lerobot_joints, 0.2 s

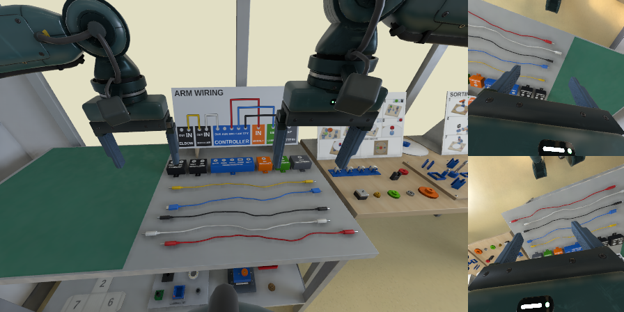R joints 130 41 -96 115 -55 97 -101, 338 -142 312, 2 -2 -100, 8 100 -2, 97. L joints 122 41 -96 108 -64 97 -108, 396 156 281, 2 2 -100, -9 100 2, 97. Torso joints 341. Base. Camera 117 -4 484, 81 -4 -59, -5 -100 0
{"right_j1.pos": 130.5, "right_j2.pos": 41.4, "right_j3.pos": -95.6, "right_j4.pos": 114.9, "right_j5.pos": -54.7, "right_j6.pos": 97.4, "right_j7.pos": -101.2, "right_grip.pos": 88, "left_j1.pos": 121.9, "left_j2.pos": 41.1, "left_j3.pos": -96.3, "left_j4.pos": 107.9, "left_j5.pos": -64.1, "left_j6.pos": 97.4, "left_j7.pos": -108.1, "left_grip.pos": 88, "t1.pos": 340.7, "forward.pos": 0.0, "left.pos": 0.0, "turn_left.pos": 0.0}

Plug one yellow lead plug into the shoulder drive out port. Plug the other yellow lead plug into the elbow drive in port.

{"right_j1.pos": 129.7, "right_j2.pos": 41.6, "right_j3.pos": -100.3, "right_j4.pos": 112.8, "right_j5.pos": -61.2, "right_j6.pos": 97.5, "right_j7.pos": -92.9, "right_grip.pos": 51, "left_j1.pos": 121.8, "left_j2.pos": 38.4, "left_j3.pos": -99.5, "left_j4.pos": 105.7, "left_j5.pos": -68.6, "left_j6.pos": 96.4, "left_j7.pos": -96.9, "left_grip.pos": 51, "t1.pos": 340.7, "forward.pos": 0.1, "left.pos": 0.0, "turn_left.pos": 0.0}
